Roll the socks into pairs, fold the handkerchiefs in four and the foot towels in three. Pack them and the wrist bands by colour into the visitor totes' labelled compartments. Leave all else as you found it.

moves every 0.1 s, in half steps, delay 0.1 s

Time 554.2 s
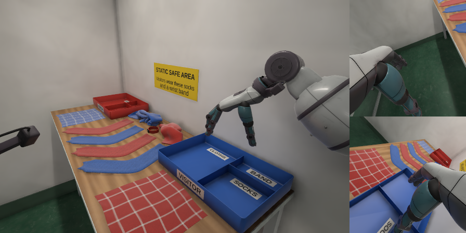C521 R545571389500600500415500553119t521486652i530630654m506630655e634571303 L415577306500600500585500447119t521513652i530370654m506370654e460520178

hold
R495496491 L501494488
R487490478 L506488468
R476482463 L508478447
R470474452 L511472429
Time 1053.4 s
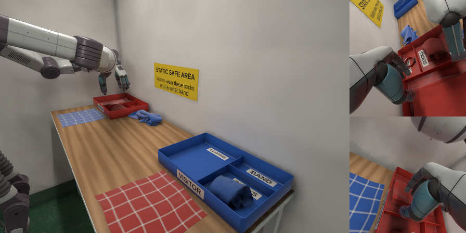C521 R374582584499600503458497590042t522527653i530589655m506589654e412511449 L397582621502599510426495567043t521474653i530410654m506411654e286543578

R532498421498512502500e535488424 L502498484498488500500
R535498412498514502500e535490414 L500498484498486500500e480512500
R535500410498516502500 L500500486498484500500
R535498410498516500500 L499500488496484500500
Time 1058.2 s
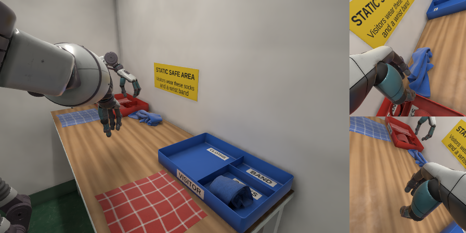C521 R434587433500600500506500600042t522527653i530589655m506589654e441499298 L426581556500600500401500516043t521474653i530410654m506411654e302559522

hold
hold
hold
hold
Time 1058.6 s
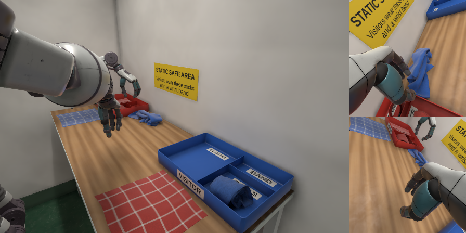C521 R434587433500600500506500600042t522527653i530589655m506589654e441499298 L426581556500600500401500516043t521474653i530410654m506411654e302559522

hold
hold
hold
R500496498i500498500 L502498500500494498500t500498500i500499501m500501500
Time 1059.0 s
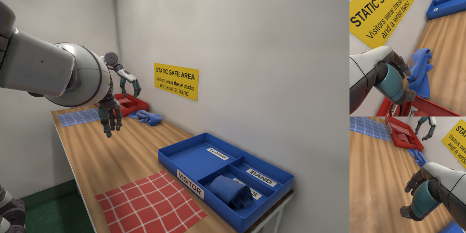C521 R434587433500600500506500600042t522527653i530589655m506589654e441499298 L426581556500600500401500516043t521474653i530410654m506411654e302559522

R503494492 L504496500500488496500i500502501m500502500
R504496486500502498500t500505500i500495499m500498500 L504502498500484496500t501495500i500502500m500501500
R502502482t500499500i500500499m501500500 L502512496500482498500t500499500m500501500
R502506480t500504500i500498500m500498500 L503518494500478498500i500501500
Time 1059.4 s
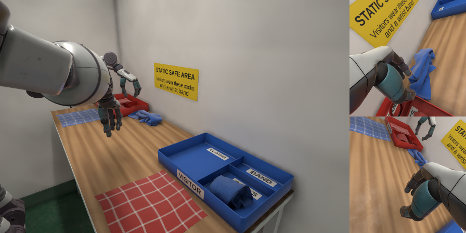C521 R434586431501600500507500600037t522529653i530585654m506589654e440498296 L427581556502600500400502507038t522471653i530412655m506412654e301561520

R502504480t500499500i500502500m500499500 L504516497502476496500
R502504480500502500500 L504518497502476496500
R500506480i500502500 L503518494500478496500
R502506480 L502516496500478496500
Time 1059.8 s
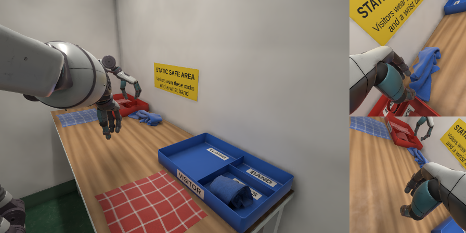C521 R435588427501600500508500600038t522529653i530587654m506588654e438498292 L428585555504600501401504490039t521471653i530412655m506412654e299565515

R502504480 L502518496500476496500
R502504480500502500500 L504520497500476496500
R502506480 L506526497502476496500
R502506480 L508532497502476496500
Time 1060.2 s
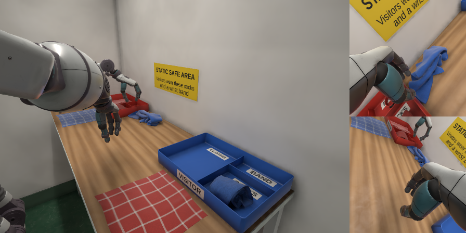C521 R435589423501600500509500600039t522528653i530587654m506588654e436497289 L428589555507600501404507474039t521472653i530412655m506412654e298570510

R502506480 L510540499502478496500
R502504482500502500500 L512544499502480496500
R502504484 L512540501502482496500
R501502488 L510534501502486498500
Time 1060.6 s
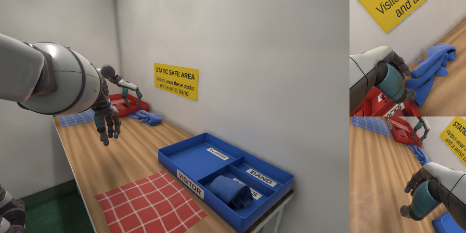C521 R436590419501600500510500600039t522528653i530587654m506588654e434496286 L431597555509600503409510459039t521472653i530412655m506413654e299574504

R501502492 L506526499502490498500
R500500496 L504514500
hold
R500500500
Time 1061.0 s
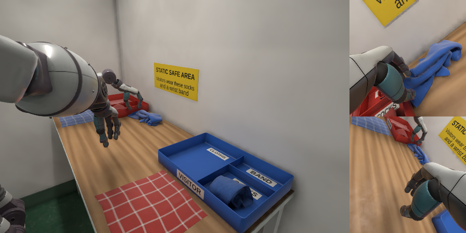C521 R436590417501600500510500599039t522528653i530587654m506588654e433495285 L432601555510599505412511453039t521472653i530412655m506413654e300576501

hold
hold
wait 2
L498500500
hold
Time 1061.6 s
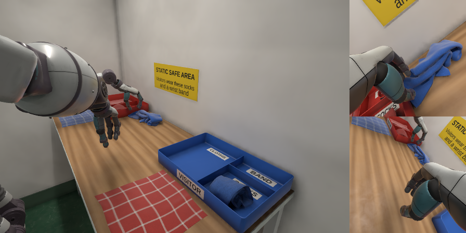C521 R436590417501600500510500599039t522528653i530587654m506588654e433495285 L432601555510599505412511454039t521472653i530412655m506413654e299576501

hold
hold
L500510500500498500500
L502520500
L502532498502498498500
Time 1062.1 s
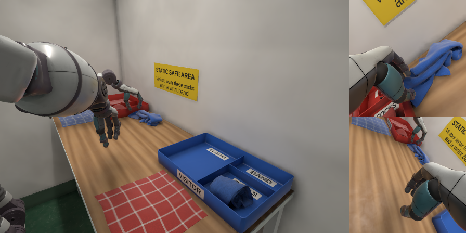C521 R436590417501600500510500599039t522528653i530587654m506588654e433495285 L432603555510599505413511453039t521472653i530412655m506413654e299576500

L502536498502498498500
L502532498
L502520500500498500500
R500498500 L500510500
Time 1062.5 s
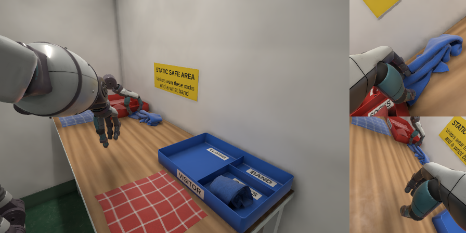C521 R436590418501600500510500599039t522528653i530587654m506588654e433495285 L433609555510599506413512452039t521472653i530412655m506413654e299577498

hold
hold
hold
hold
L502504500
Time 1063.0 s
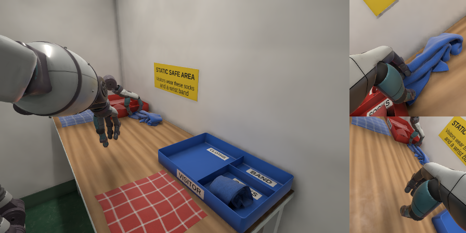C521 R436590417501600500510500599039t522528653i530587654m506588654e433495285 L432610555510599506413512452039t521472653i530412655m506413654e299578498

L502506500
L500510500
L500510500500500498500
L500512500
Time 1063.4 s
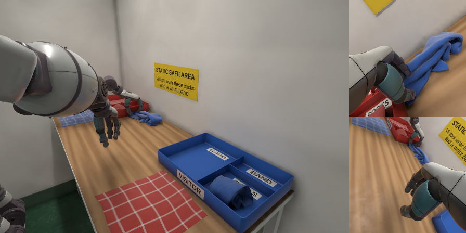C521 R436590417501600500510500599039t522528653i530587654m506588654e433495285 L433612555511599506413512452039t521472653i530412655m506413654e299578498

L500508500
L500506500
hold
hold
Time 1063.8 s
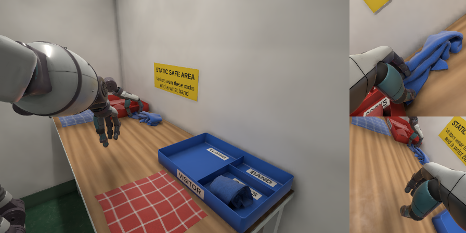C521 R436590417501600500510500599039t522528653i530587654m506588654e433495285 L433613555511599506413513452039t521472653i530412655m506413654e299578497

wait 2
L500504500
L500506500
L500508500
L502508502
hold
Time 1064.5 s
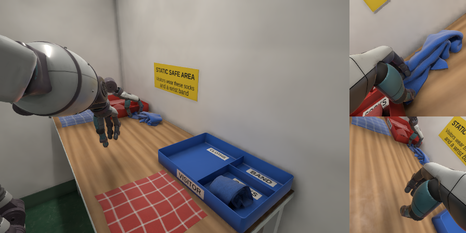C521 R436590417501600500510500599039t522528653i530587654m506588654e433495285 L433614555511599506413513451039t521471653i530412655m506413654e299578497

hold
hold
L500506500t500498500i500503500m500502500
Lt500495500i500506500m500505500
Li500506500
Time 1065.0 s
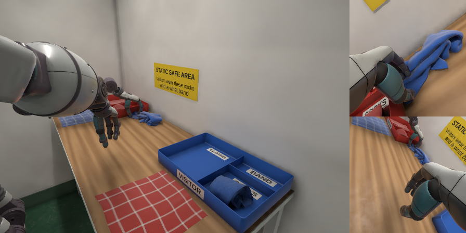C521 R436590417501600500510500599039t522528653i530587654m506588654e433495285 L433614555511599506413512451037t521471653i530414655m506414654e299578497

Lt500496500i500507500m500505500
Lt500496500i500507500m500505500
Lt500496500i500507499m500505500
R500500502 Lt500496500i500507499m500505500
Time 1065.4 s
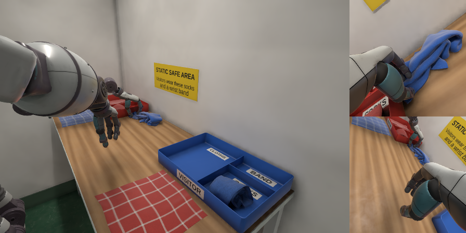C521 R436590417501600500510500599039t522528653i530587654m506588654e433495285 L433614555511599506413512451024t521466653i530422655m506420654e299578497

Lt500496500i500506500m500505500
Lt500496500i500505500m500505500
L500506500t500495500i500506500m500505500
Lt500495500i500507500m500505500
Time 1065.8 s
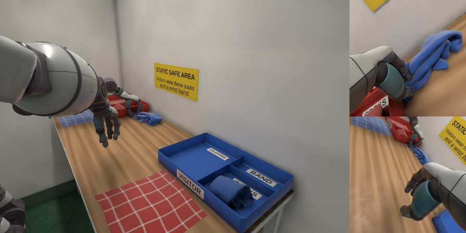C521 R436590418501600500510500599039t522528653i530587654m506588654e433495285 L433614555511599506413512451014t521461653i530428655m506427655e299578497

Lt500495500i500507499m500505500
L500508500t500494500i500509499m500506500
Lt500498500i500504499m500506500
Lm500506499
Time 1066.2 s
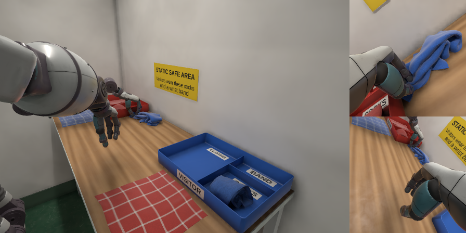C521 R435590417501600500510500599039t522528653i530587654m506588654e433495285 L433614555511599506414513451006t521459654i530433656m506432655e299578497

L500508500i500501499m500507499
Lt502483495i499512496m500505497
Lt503471490i499519492m501508495
Lt505463485i498524489m501511493
